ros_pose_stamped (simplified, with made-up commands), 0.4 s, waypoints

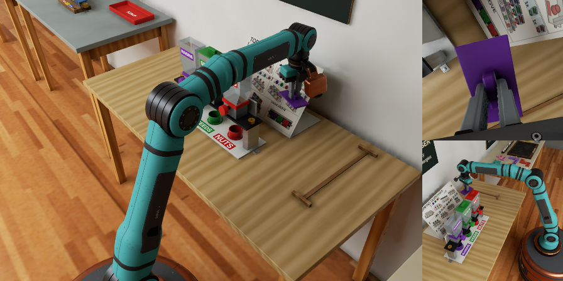R 848 140 222, 0 0 -100, 97 -25 1, 13. Base. Camera -52 -683 1000, 41 65 -64, 83 -56 -4
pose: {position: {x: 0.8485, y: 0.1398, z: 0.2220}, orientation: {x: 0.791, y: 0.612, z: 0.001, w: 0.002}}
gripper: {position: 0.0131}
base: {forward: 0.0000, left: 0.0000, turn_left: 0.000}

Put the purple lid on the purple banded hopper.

pose: {position: {x: 0.7983, y: 0.2576, z: 0.3216}, orientation: {x: 0.753, y: 0.658, z: 0.001, w: 0.000}}
gripper: {position: 0.0001}
